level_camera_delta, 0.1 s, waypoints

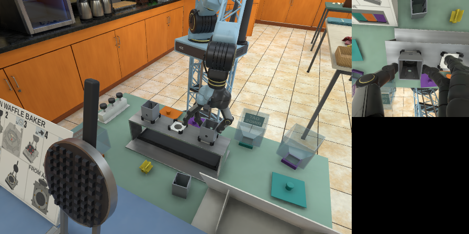R 142 518 628, -1 100 1, -88 -1 48, 55, tips 0 -41 176, 30 94 176, 0 37 178, -30 95 176. Camera 732, 1 61 79, 100 -2 0

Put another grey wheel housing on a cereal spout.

R500485500500500499503t500498500i500500500m500502500r500500500
